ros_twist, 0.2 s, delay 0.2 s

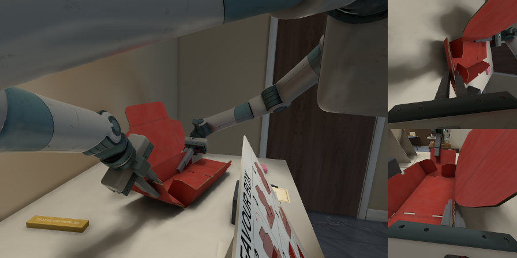R 611 -128 18, -12 88 -47, 99 11 -6, 3. L 473 141 85, 7 -67 -74, 7 -74 67, 15. Base. Camera 55 575 393, 55 -80 -23, -82 -57 2

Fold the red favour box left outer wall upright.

right_twist: {linear: {x: 0.000, y: 0.000, z: 0.000}, angular: {x: 0.00, y: 0.00, z: 0.00}}
right_gripper: {position: 0.000}
left_twist: {linear: {x: -0.015, y: -0.055, z: -0.067}, angular: {x: -0.10, y: -0.03, z: 0.01}}
left_gripper: {position: 0.014}
cmd_vel: {linear: {x: 0.000, y: 0.000}, angular: {z: 0.00}}
